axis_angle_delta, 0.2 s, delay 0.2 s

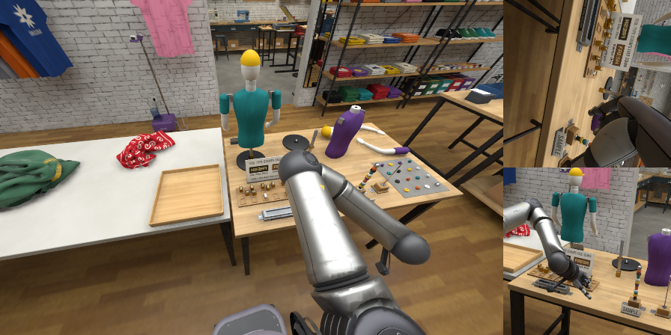R 275 -471 128, 13 -68 -72, 94 31 -12, 60, tips 13 -11 103, 13 87 104, 5 37 63, -8 34 55. Camera 129 -23 663, 67 -19 -72, -27 -96 0

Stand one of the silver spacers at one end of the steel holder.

position: 4.6 5.8 1.5; rotation: 0.95 -0.31 -0.07 27.2; gripper: 6.0; thumb: 0.0 0.0 0.0; index: 0.1 0.2 0.0; middle: 0.0 0.0 0.1; ring: 0.0 0.0 0.0
